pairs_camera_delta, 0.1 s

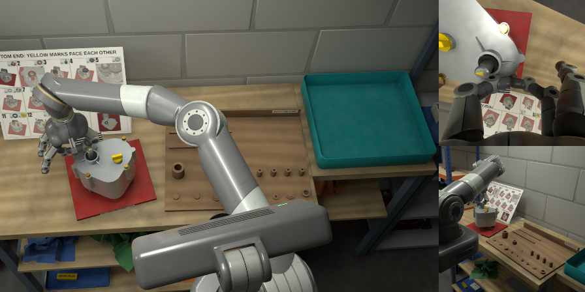R -423 16 1489, -5 54 84, -94 26 -22, 0, tips 0 -12 157, 30 95 176, 0 5 157, -30 95 176. Base. Camera 1441, 4 -54 -84

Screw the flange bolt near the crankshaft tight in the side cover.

position x=-2 y=+1 z=-1 rotation rx=-0.3 ry=-0.5 rz=-1.5 grip=+1 thumb thumb_x=+0 thumb_y=-3 thumb_z=+0 index index_x=+0 index_y=+21 index_z=-12 middle middle_x=+0 middle_y=+5 middle_z=+1 ring ring_x=+0 ring_y=+21 ring_z=-12 | base forward=+0 left=+0 turn_left=+0.0
